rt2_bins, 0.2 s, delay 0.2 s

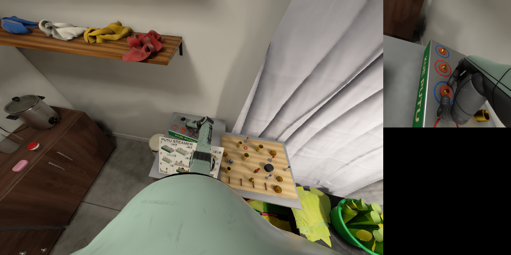R 724 -31 859, 0 1 -100, 78 63 0, 15, tips 22 32 129, 23 79 131, 8 53 78, -13 51 69. Base. Camera 103 30 1767, 60 -6 -80, -7 -100 2

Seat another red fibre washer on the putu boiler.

0 128 128 128 128 128 128 255 128 128 128 128 128 128 128 128 128 128 128 128 128 128 128
